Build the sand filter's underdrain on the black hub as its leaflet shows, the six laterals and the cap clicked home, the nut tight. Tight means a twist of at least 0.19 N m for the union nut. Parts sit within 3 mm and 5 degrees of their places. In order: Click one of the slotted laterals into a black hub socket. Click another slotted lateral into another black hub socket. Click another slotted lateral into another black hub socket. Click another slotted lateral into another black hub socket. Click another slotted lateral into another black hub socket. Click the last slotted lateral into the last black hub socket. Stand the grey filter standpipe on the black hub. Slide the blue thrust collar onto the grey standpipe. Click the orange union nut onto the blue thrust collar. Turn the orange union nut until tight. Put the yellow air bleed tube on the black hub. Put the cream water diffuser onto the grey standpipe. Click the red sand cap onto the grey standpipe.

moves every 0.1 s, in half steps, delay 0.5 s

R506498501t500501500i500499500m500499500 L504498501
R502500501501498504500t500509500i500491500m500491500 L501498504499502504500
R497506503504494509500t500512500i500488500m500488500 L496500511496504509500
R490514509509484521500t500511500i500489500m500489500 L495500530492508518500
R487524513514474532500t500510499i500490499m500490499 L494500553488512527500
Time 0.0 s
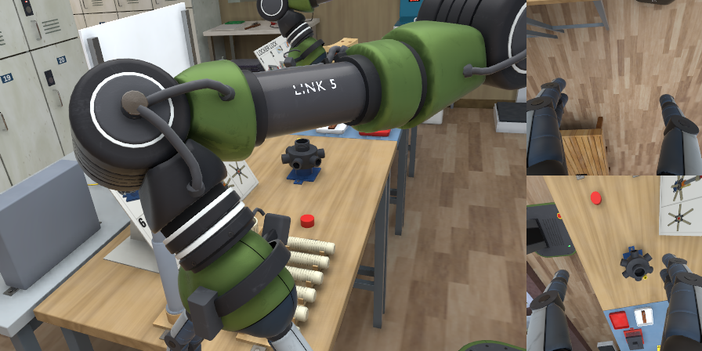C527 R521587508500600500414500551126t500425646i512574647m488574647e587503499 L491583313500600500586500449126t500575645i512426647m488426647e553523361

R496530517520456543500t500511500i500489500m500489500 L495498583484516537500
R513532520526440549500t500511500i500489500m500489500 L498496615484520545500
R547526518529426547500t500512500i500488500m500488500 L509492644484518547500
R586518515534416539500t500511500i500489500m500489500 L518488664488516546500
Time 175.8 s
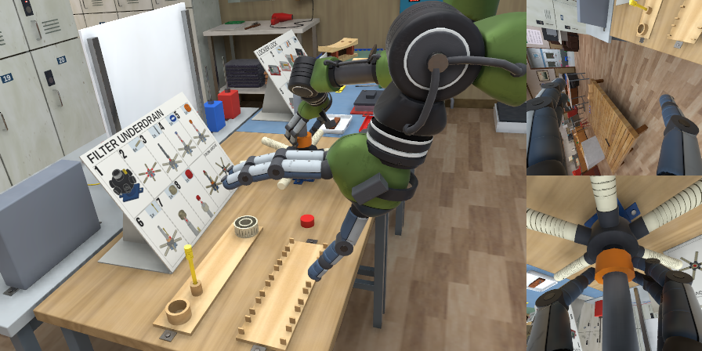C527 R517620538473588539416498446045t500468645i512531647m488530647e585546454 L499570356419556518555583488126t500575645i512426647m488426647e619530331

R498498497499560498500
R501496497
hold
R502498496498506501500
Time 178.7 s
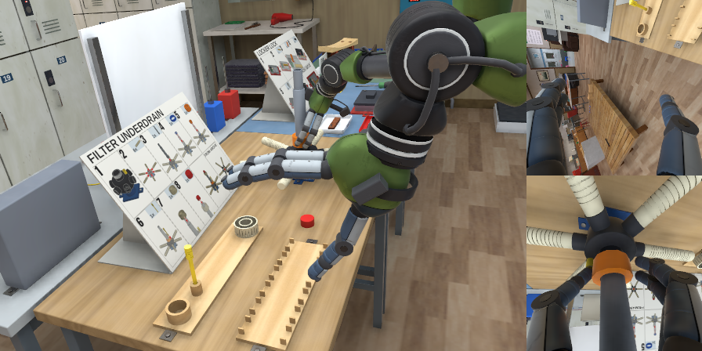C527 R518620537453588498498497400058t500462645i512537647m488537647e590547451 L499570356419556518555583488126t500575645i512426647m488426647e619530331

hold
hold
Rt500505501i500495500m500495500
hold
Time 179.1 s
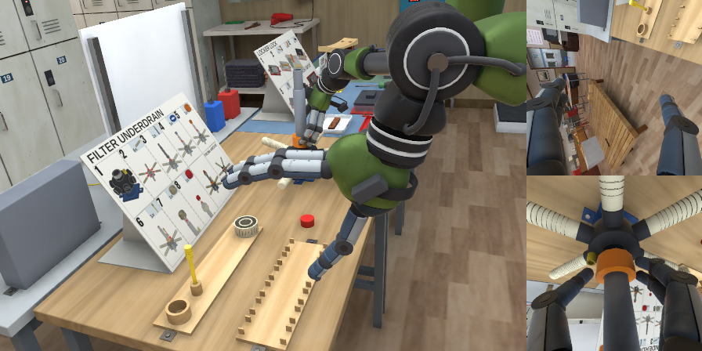C527 R517620538454588489520499402058t500462645i512537647m488537647e588547455 L499570356419556518555583488126t500575645i512426647m488426647e619530331

R501498497500502500500t500505500i500495499m500495499
R501498497500504500500t500505500i500494500m500494500
R502498499500506500500t500506500i500499500m500495500
R502498499500510500500t500501500m500495500
R501498497500524500500t500507498i500494499m500495499
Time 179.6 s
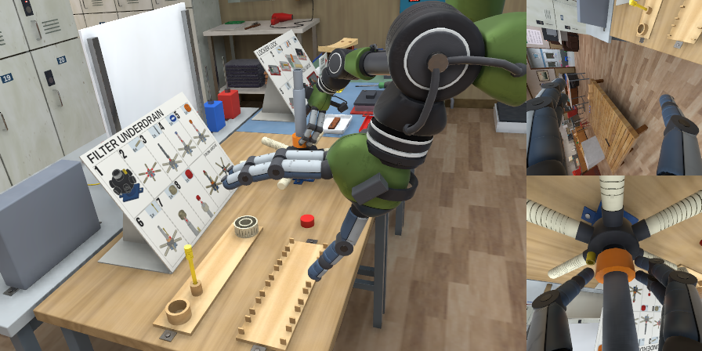C527 R517620538454588489521499402054t500464646i512535647m488535647e588547455 L499570356419556518555583488126t500575645i512426647m488426647e619530331

R502500496500538500500t500514495i500488497m500489497
R501500495500556500500t500521493i500483496m500485496
R501500495500568500500
R502498492502580499500m500485496
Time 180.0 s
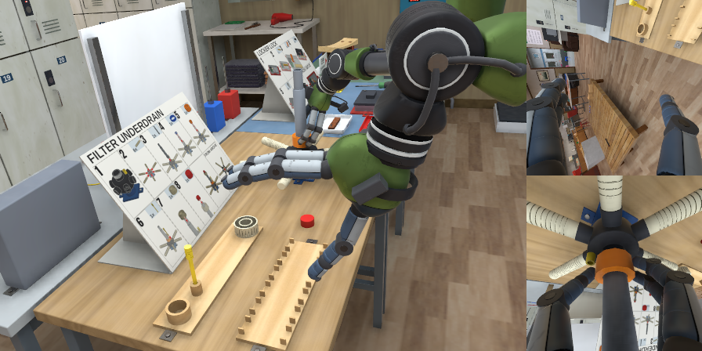C527 R518619538454588490519499402048t500467646i512533647m488531647e588547454 L499570356419556518555583488126t500575645i512426647m488426647e619530331

R502498492502592499500
R500498493502604499500
R500498493503610501500
R500498493504612500500
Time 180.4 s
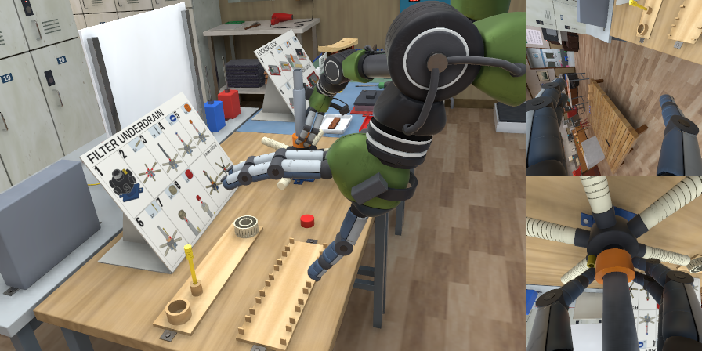C527 R517620538453588500497498400045t500468645i512531646m488530646e589547452 L499570356419556518555583488126t500575645i512426647m488426647e619530331

R499498494503612498500
R499498494501612497500
R497498495499612498500
R497498495499612498500
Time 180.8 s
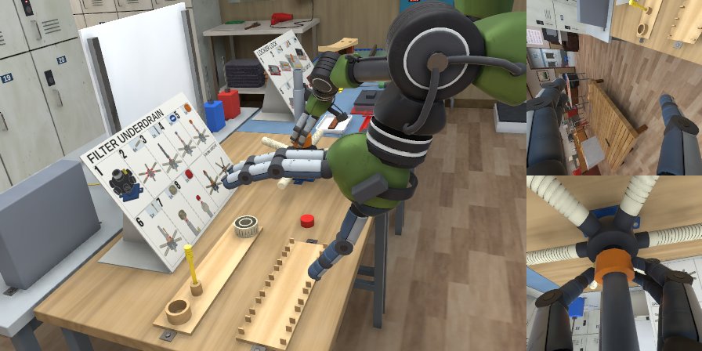C527 R517620538459589522449498414045t500468645i512531646m488529646e590547450 L499570356419556518555583488126t500575645i512426647m488426647e619530331

R497496495499610498500
R497496495499600498500
R498496497499580498500
R500496496499558498500
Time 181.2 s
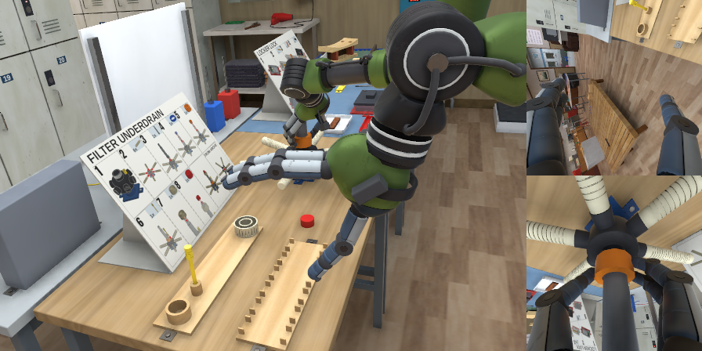C527 R517620538479588543409498459045t500468645i512531646m488530646e581546456 L499570356419556518555583488126t500575645i512426647m488426647e619530331

R501496497499534498500
hold
hold
R502496496500502500500
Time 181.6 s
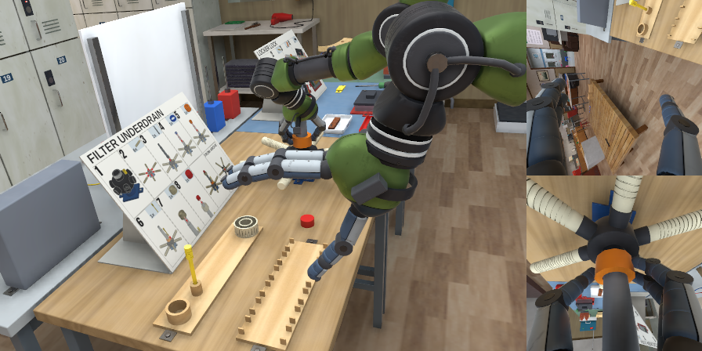C527 R517620537506588547401498517045t500468645i512531646m488530646e565541467 L499570356419556518555583488126t500575645i512426647m488426647e619530331

hold
hold
hold
R502496496500498500500t500512497i500490498m500491498
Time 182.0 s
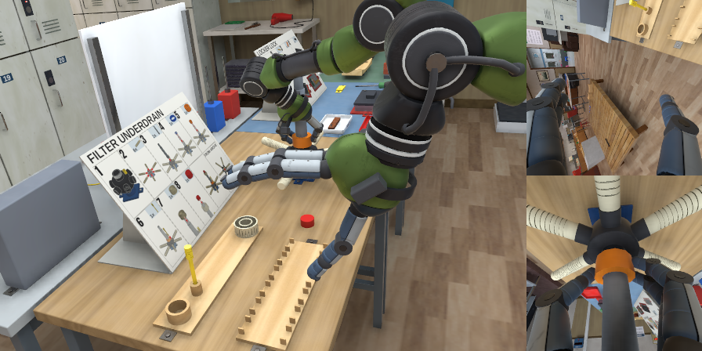C527 R517620537516588544407499536045t500469645i512531646m488530646e557537473 L499570356419556518555583488126t500575645i512426647m488426647e619530331

R502496496500496500500t500502500i500498500m500498500
R502496496500490500500t500499500i500501500m500501500
R502496496500478500500t500497500i500502500m500502500
R503498498500452500500t500496500i500503500m500503500
R506498499500422500500t500496500i500503500m500503500
R506498499500392500500t500498500
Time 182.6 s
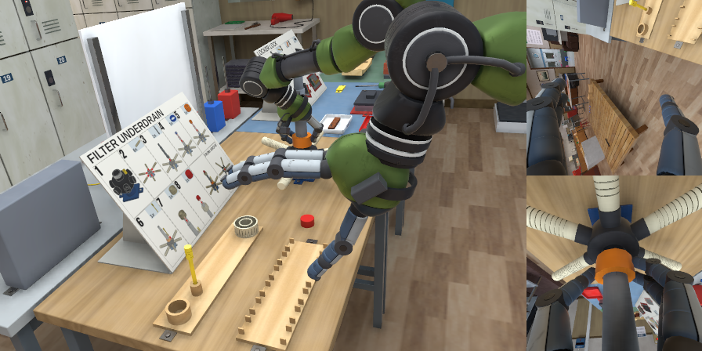C527 R517620537516588544407499536045t500469645i512532646m488530646e557537473 L499570356419556518555583488126t500575645i512426647m488426647e619530331

R509498500502372499500t500499500i500501500m500503500
R510496501503362501500t500499500
R511496503503358501500
R509494504503362501500t500498501
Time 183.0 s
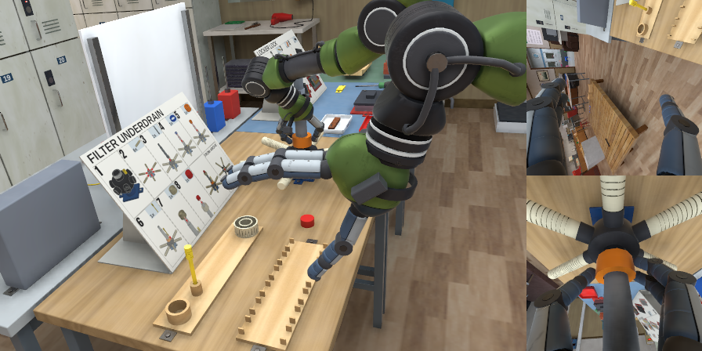C527 R517620537512588545404499526051t500466645i512535647m488533647e560539471 L499570356419556518555583488126t500575645i512426647m488426647e619530331

R506496503504366502500
R503494505505380501500
R502494508506396503500
R503492510506410503500
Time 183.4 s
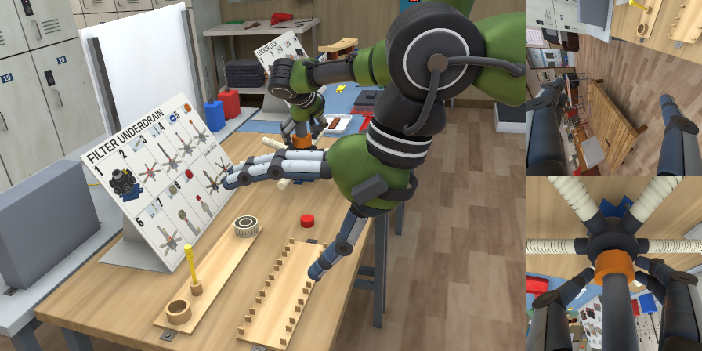C527 R517620537482589542407498464056t500464645i512537647m488536647e578545459 L499570356419556518555583488126t500575645i512426647m488426647e619530331

R503494510505420504500
R503494510504430502500
R500496509504440502500
R501496506504460502500
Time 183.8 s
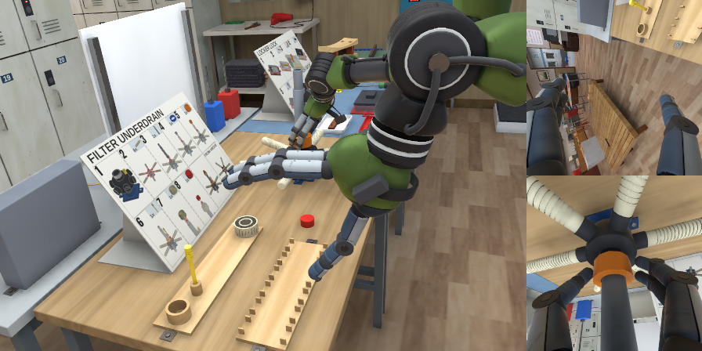C527 R518621537458589517455497411058t500462646i512537647m488537647e590547451 L499570356419556518555583488126t500575645i512426647m488426647e619530331

hold
hold
hold
hold
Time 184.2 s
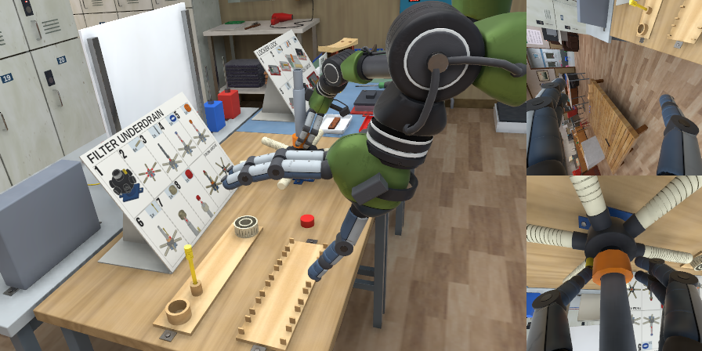C527 R518620537453588497501497400058t500462646i512537647m488537647e589547452 L499570356419556518555583488126t500575645i512426647m488426647e619530331

hold
Rt500505500i500495500m500495500
R499498498500502500500
R499498498500504500500t500505500i500495500m500495500
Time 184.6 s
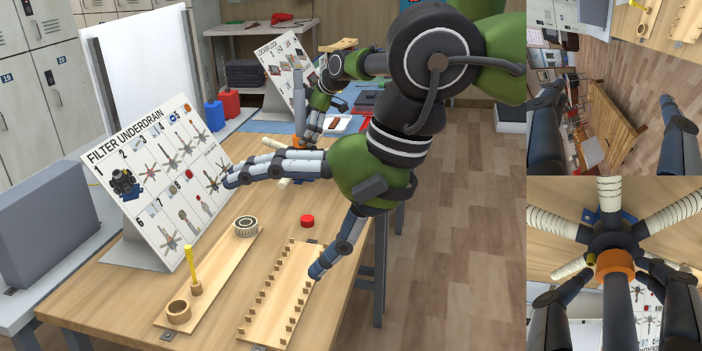C527 R518620538454588491518499402058t500462646i512537647m488537647e588547454 L499570356419556518555583488126t500575645i512426647m488426647e619530331

Rt500505500i500495500m500495500
R502498499500506500500t500505500i500500499m500495500
R502500499500508500500t500501500i500499500m500499500
R501500497500520500500t500508498i500494499m500495499
R502500496500534500500t500515496i500487498m500489498
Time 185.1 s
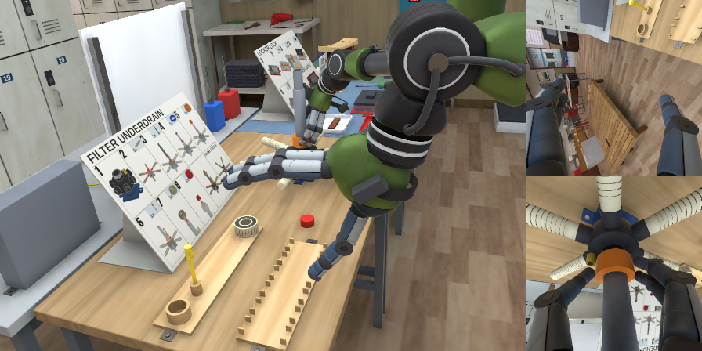C527 R518620538454588491518499402052t500465646i512534647m488534647e588547454 L499570356419556518555583488126t500575645i512426647m488426647e619530331

R501500495500554500500t500521493i500483496m500484496
R501500493500568500500t500520494
R502500492500580500500t500520494i500483496m500484496
R500498493502592499500
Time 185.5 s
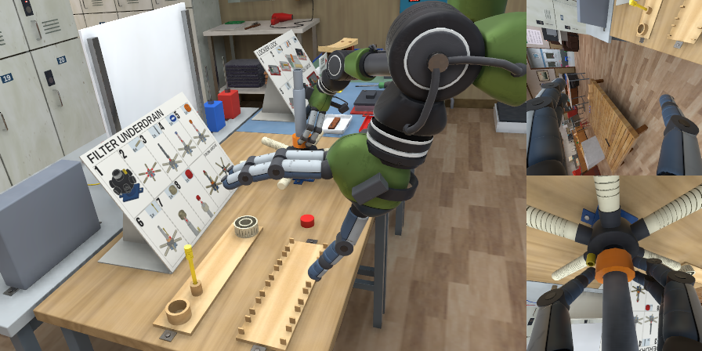C527 R518620538453588492515499401048t500467646i512533646m488532647e588547454 L499570356419556518555583488126t500575645i512426647m488426647e619530331

R500498493502602499500t500521494i500484497m500486497
R500498493503608498500
R499498494503610498500
R499498494502610499500
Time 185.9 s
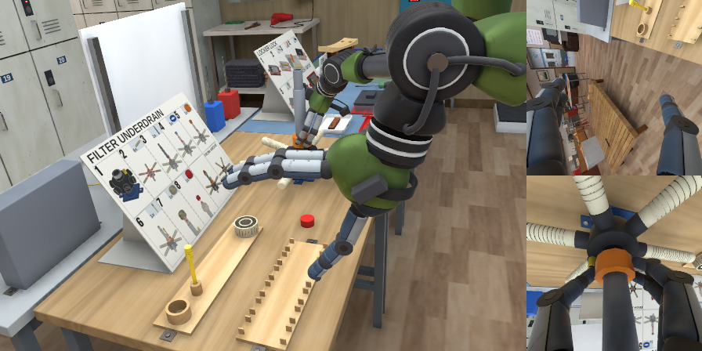C527 R517620538453588503491498400045t500468645i512531646m488530646e590547451 L499570356419556518555583488126t500575645i512426647m488426647e619530331

R499498494502610499500
R497498495502610499500
R497498495499608498500
R495498496499608498500
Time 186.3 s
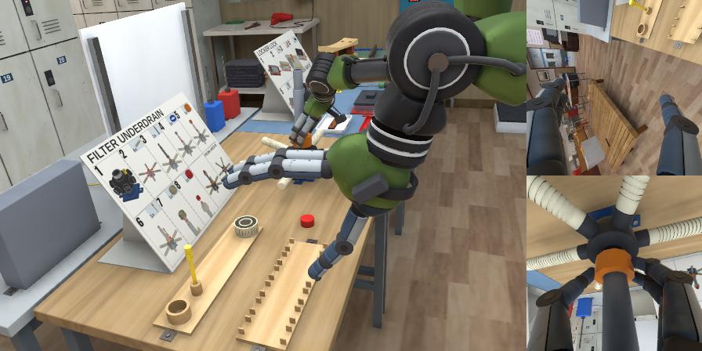C527 R517620538461588526442498419045t500468645i512531646m488529646e589547451 L499570356419556518555583488126t500575645i512426647m488426647e619530331

R495498496499598498500
R498498497499578498500
R500496496499554498500
R501496495497532499500
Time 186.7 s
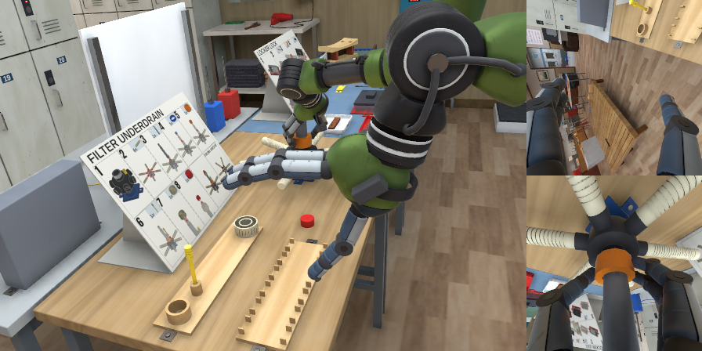C527 R517620538483588544406498466045t500469645i512531647m488530647e578545459 L499570356419556518555583488126t500575645i512426647m488426647e619530331

hold
hold
R500498493500508500500
hold
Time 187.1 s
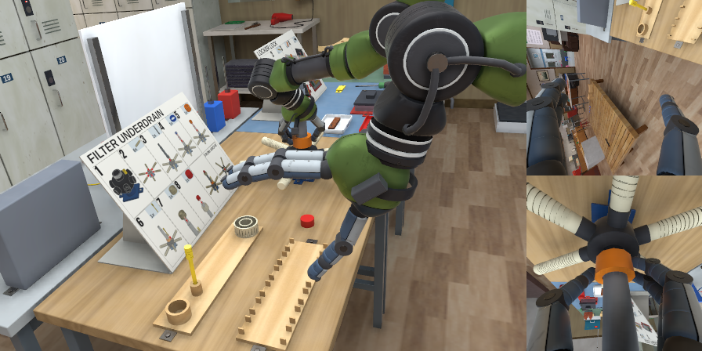C527 R517620538508588547402499519045t500468645i512531646m488530647e562540469 L499570356419556518555583488126t500575645i512426647m488426647e619530331

hold
hold
hold
Rt500512497i500491498m500491498
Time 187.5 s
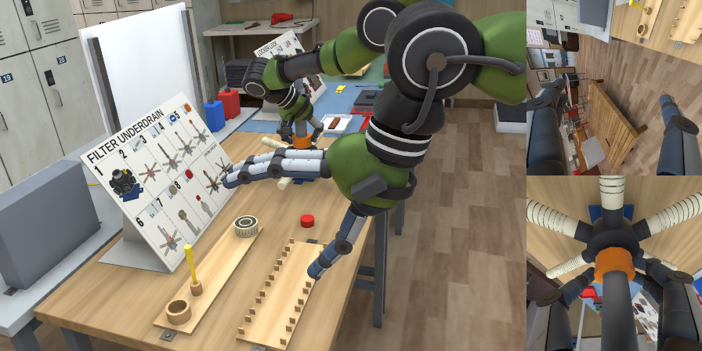C527 R517620538514588545405499530046t500468645i512532646m488530647e559538472 L499570357419556518555583487126t500575645i512426647m488426647e619530331

Rt500501500i500499500m500499500
Rt500499500i500501500m500501500
Rt500497500i500502500m500502500
Rt500496500i500503500m500503500
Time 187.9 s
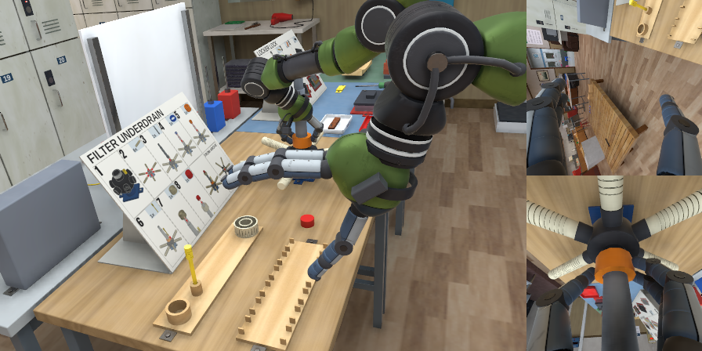C527 R517620538515588545405499532046t500468645i512532646m488530647e558538472 L499570356419556518555583488126t500575645i512426647m488426647e619530331

Rt500493500i500507500m500508500
R502498499
hold
Ri500502500m500502499
hold
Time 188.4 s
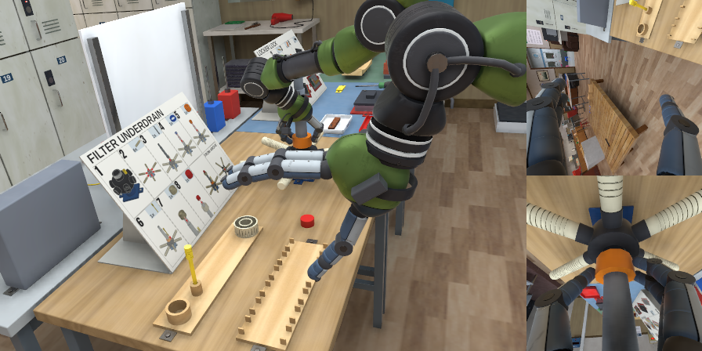C527 R517620537515588545406499533051t500466645i512534647m488533647e558538472 L499570356419556518555583488126t500575645i512426647m488426647e619530331

R501496495500498500500
R501494490500494500500
R500488479500488500500
R498482464500478500500
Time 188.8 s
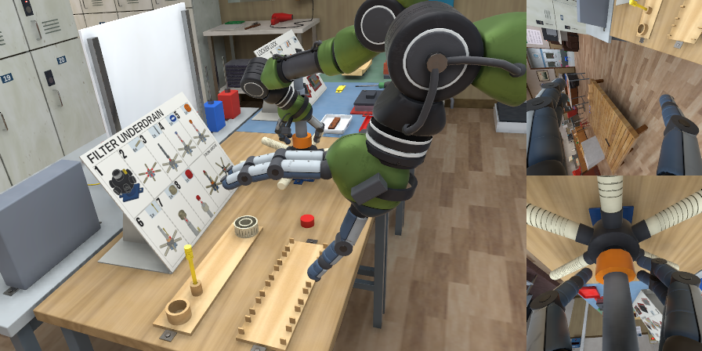C527 R517620537515588545406499533063t500460645i512540647m488540647e558538472 L499570356419556518555583488126t500575645i512426647m488426647e619530331

R498476453500470500500
R501472444500466500500
R504472447500468500500
R506478458500474500500
R505484472500482500500
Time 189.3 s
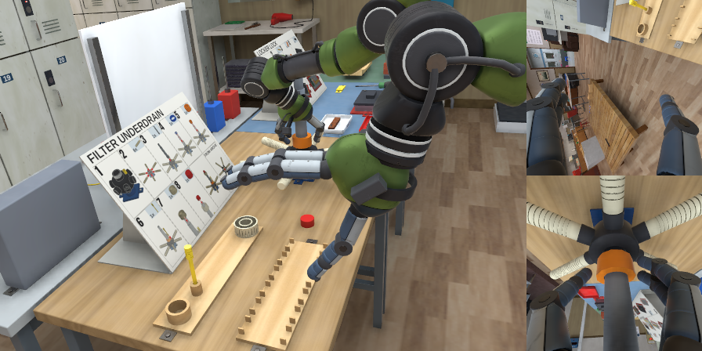C527 R517619536514588545405500530064t500459645i512540647m488540646e559539471 L499570356419556518555583488126t500575645i512426647m488426647e619530331

R503492485
hold
hold
hold
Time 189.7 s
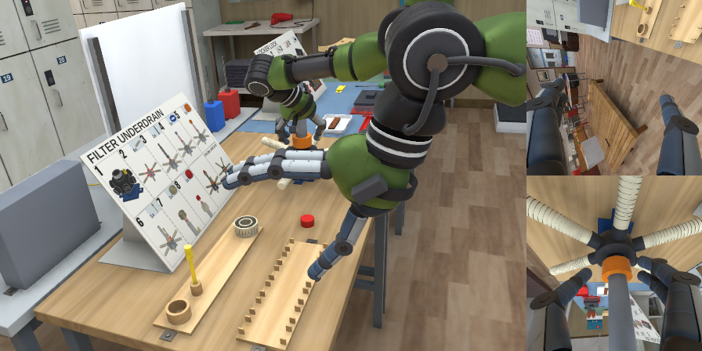C527 R516615528506588547401500514064t500459645i512540647m488540646e567543463 L499570356419556518555583488126t500575645i512426647m488426647e619530331

hold
hold
hold
R499496489503502510500t500508500i500492500m500492500
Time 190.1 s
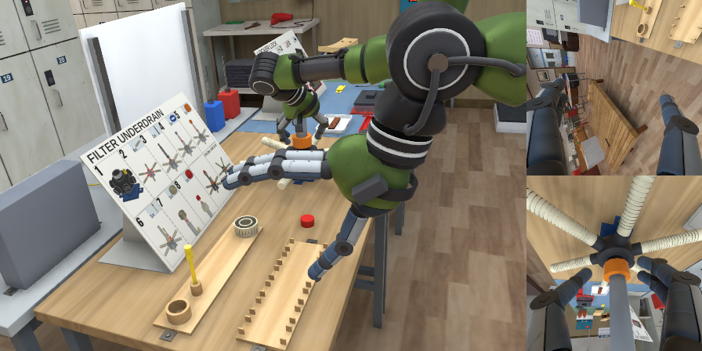C527 R517614525503588547400500506064t500459645i512540647m488540646e572544460 L499570356419556518555583488126t500575645i512426647m488426647e619530331

R491494475507508524500t500512500i500488500m500488500
R478492450511516544500t500512500i500488500m500488500
R465488423513524564500t500512500i500488500m500488500
R449486395511532576500t500512500i500488500m500488500
R437486373504538583500t500502500i500498500m500499500
R427486355494544582500t500508497i500493498m500494498
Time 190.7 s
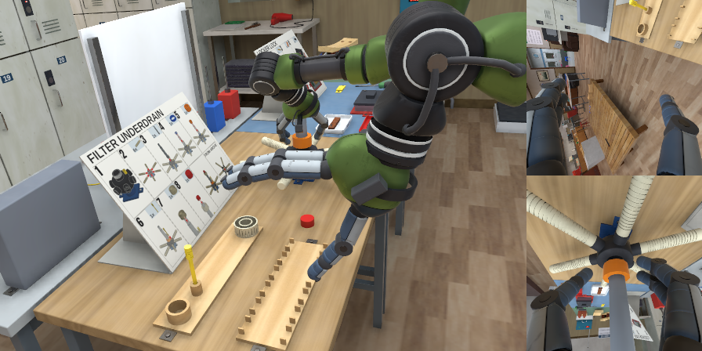C527 R516614524501588548400497507057t500463645i512537647m488537646e572544459 L499570356419556518555583488126t500575645i512426647m488426647e619530331

R419486346483548579500t500501500i500499500m500498500
R415488339472550571500t500508498i500493499m500493499
R412490338462552563500t500512496i500490497m500490498
R411494336454556552500t500498501i500500501m500501501
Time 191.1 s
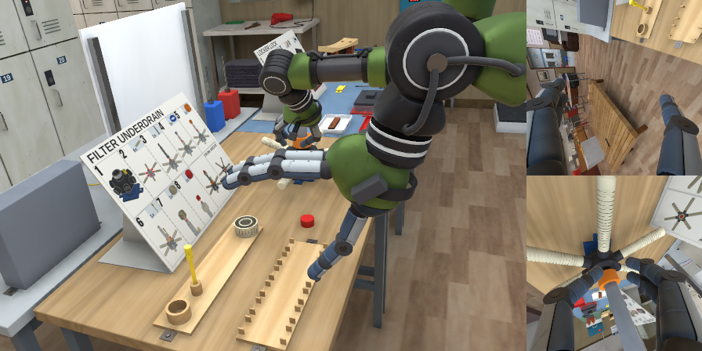C527 R510612512479581555409464518028t500478646i512522647m488523646e582546453 L499570356419556518555583488126t500575645i512426647m488426647e619530331

R410496337447560544500t500503500i500497500m500497500
R408498338441564534500t500493503i500504502m500503502
R410498342438568524500
R411498348434570513500
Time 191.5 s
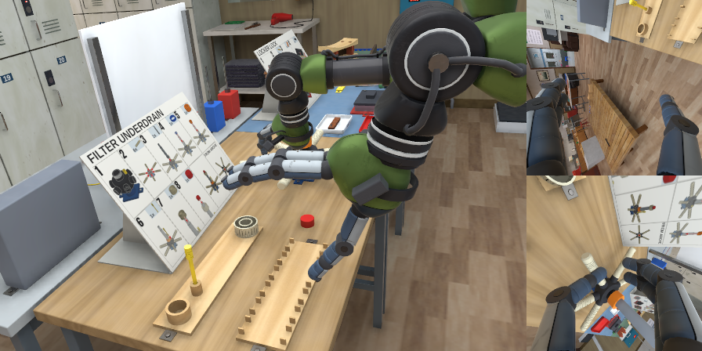C527 R496610488462572558439433543019t500483644i512518646m488519646e591547449 L499570356419556518555583488126t500575645i512426647m488426647e619530331

R416500357433572504500
R421500370433574495500
R428502382434574485500
R434502397436574477500
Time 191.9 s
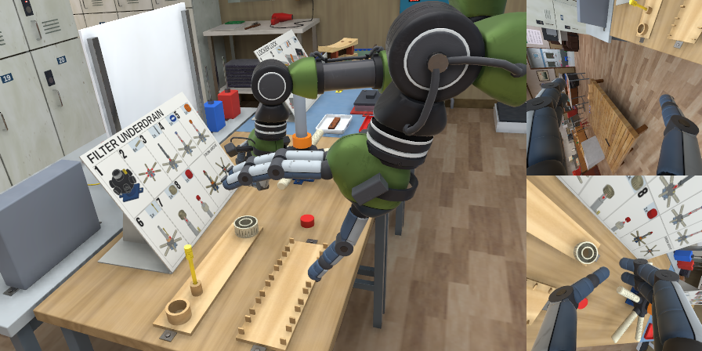C527 R481609462462578550475439575016t500484644i512516646m488517646e586547449 L499570356419556518555583488126t500575645i512426647m488426647e619530331

R440504407439574470500
R448504421442572464500
R456504435449568463500
R468502452460554465500
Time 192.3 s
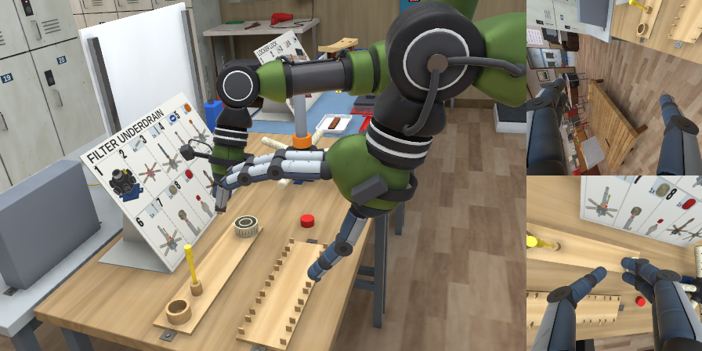C527 R469610440478592532512469595020t500481645i512518647m488518647e571545447 L499570356419556518555583488126t500575645i512426647m488426647e619530331

R479500468472538475500
R489500481484522484500
hold
R501498497496504498500
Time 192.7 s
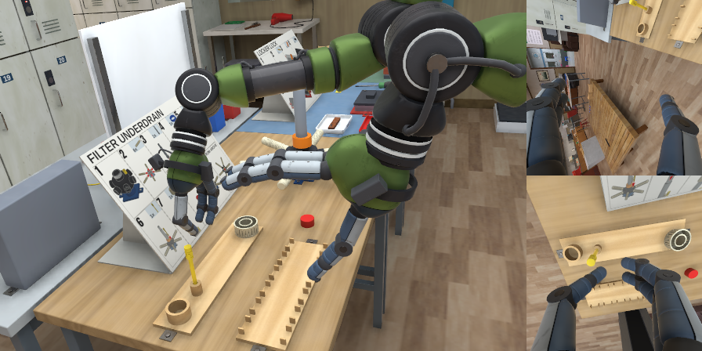C527 R460612425502600505547495588020t500481645i512518647m488518647e553539445 L499570356419556518555583488126t500575645i512426647m488426647e619530331

hold
hold
hold
hold
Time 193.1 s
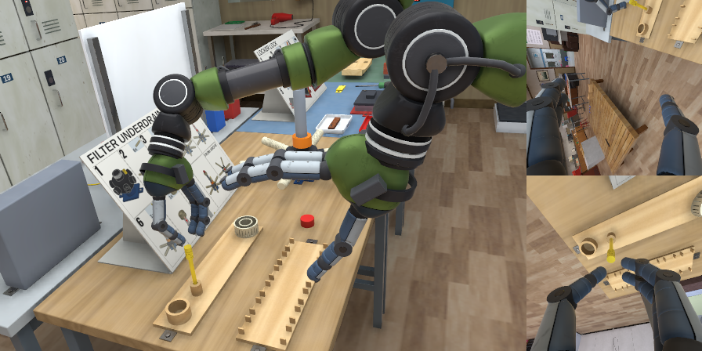C527 R456612419515598488564500577020t500481645i512518647m488518647e542533445 L499570356419556518555583488126t500575645i512426647m488426647e619530331

hold
hold
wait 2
R499504503
R495510503
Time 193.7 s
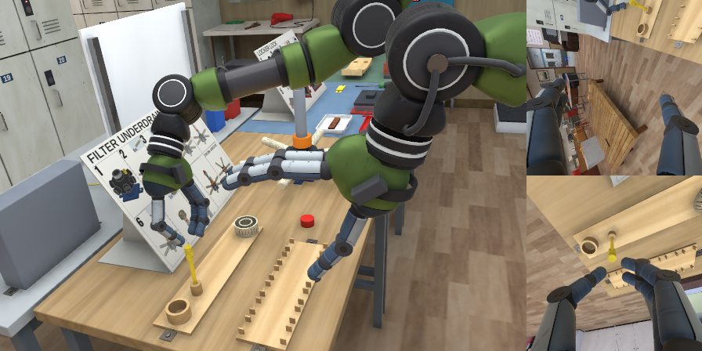C527 R456612419516598487565500576020t500481645i512518647m488518647e542533446 L499570356419556518555583488126t500575645i512426647m488426647e619530331

R492518502
R489526501
R493534499
R496534500
R502528499
R503520501
hold
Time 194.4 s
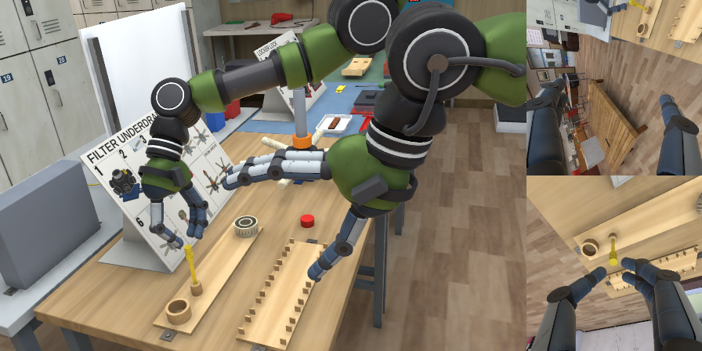C527 R455614419516598487565500576020t500481645i512518647m488518647e540532446 L499570356419556518555583488126t500575645i512426647m488426647e619530331

hold
hold
hold
Rt500504500i500496500m500495500
